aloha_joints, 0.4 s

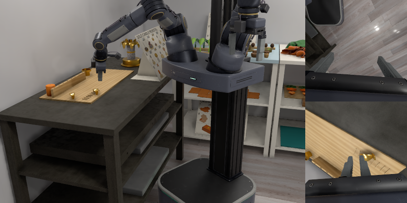R joints -37 80 -78 101 44 45 -14, 443 -353 99, -13 -41 -90, 42 80 -42, 16. L joints 25 -3 -5 103 -19 71 -31, 311 440 328, 0 0 -100, 9 100 0, 110. Torso joints 585. Base. Camera 1226 1123 581, -57 -74 -35, -79 61 -3
[0.444, -0.049, -0.092, 1.790, -0.323, 1.235, -0.545, 1.00, -0.640, 1.392, -1.365, 1.756, 0.765, 0.793, -0.250, 0.14, 0.585, 0.000, 0.000, 0.000]

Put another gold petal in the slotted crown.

[0.444, -0.049, -0.093, 1.790, -0.323, 1.236, -0.546, 1.00, -0.658, 1.510, -1.328, 1.582, 0.712, 0.880, -0.199, 0.14, 0.585, 0.000, 0.000, 0.000]
